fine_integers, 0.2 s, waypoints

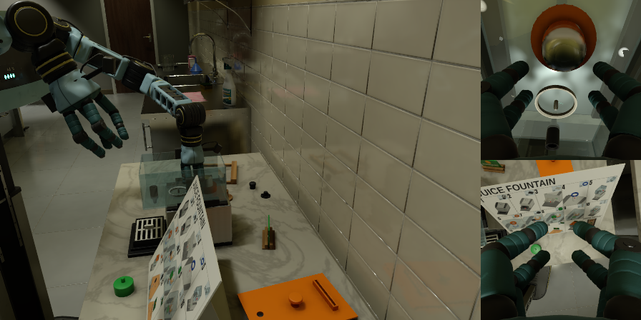R 475 -270 1208, 46 8 -89, 17 -98 0, 25, tips 19 -21 131, 19 20 131, -19 21 131, -19 -21 131. L 513 117 935, -3 -1 -100, 40 -92 -1, 66, tips 18 41 131, 19 -41 131, -19 -41 131, -19 41 131. Base. Camera 787 -862 1423, -12 92 -38, 99 12 -1
47467,-27034,120825,-29986,-2620,-7399,2515,1863,-2087,13095,1857,2048,13070,-1857,2056,13075,-1857,-2066,13091,51263,11690,93457,30758,6371,-534,6559,1837,4089,13095,1857,-4090,13084,-1857,-4108,13106,-1857,4100,13098,0,0,0

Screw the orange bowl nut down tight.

47480,-27039,120818,-29989,-2623,-7398,2537,1863,-2097,13095,1857,2057,13064,-1857,2064,13069,-1857,-2169,13086,53241,12066,93251,30136,8920,-12,6619,1836,4091,13074,1857,-4151,13080,-1857,-4118,13110,-1857,4120,13098,5,7,1
